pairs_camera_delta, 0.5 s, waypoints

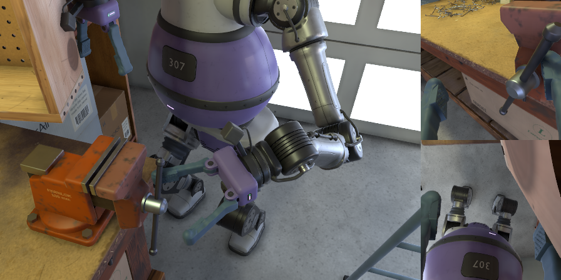R -210 -160 788, 0 74 67, -82 -38 42, 100. L -54 98 601, -88 40 -24, -46 -68 57, 100. Camera 1475, 0 -74 -67

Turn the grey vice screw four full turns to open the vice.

R: position x=+0 y=+0 z=+0 | L: position x=-19 y=+53 z=-44 rotation rx=+0.2 ry=-0.1 rz=+0.3
